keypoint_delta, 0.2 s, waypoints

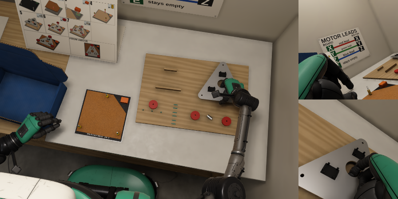R 301 1118 382, -15 99 -6, 14 8 99, 35, tips 15 11 124, 15 78 125, 6 44 64, -10 41 57, -22 42 52. L -344 1013 233, 68 65 36, -41 73 -55, 0, tips 15 -36 125, 16 -57 125, 6 -44 74, -10 -40 66, -22 -39 60. Base. Camera 1146, 0 95 31, 100 0 0

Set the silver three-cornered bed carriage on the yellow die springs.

R499494500502502515498499486t501511499i501489498m500501499r500501499l500500499 L500500500499500499499500499t500500500i500500500m500500500r500500500l500500500 B500500500
